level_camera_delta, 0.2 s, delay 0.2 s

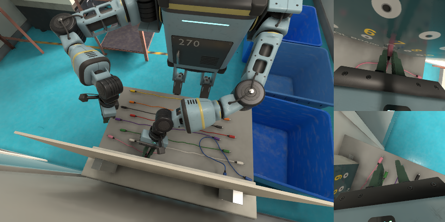R -305 628 277, -42 89 -16, -38 -1 93, 30. L -116 692 118, -42 77 -49, -91 -38 19, 13. Base. Camera 765, -3 90 44, 100 3 0

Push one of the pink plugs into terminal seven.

R500500500 L504494510500500500517 B500500500
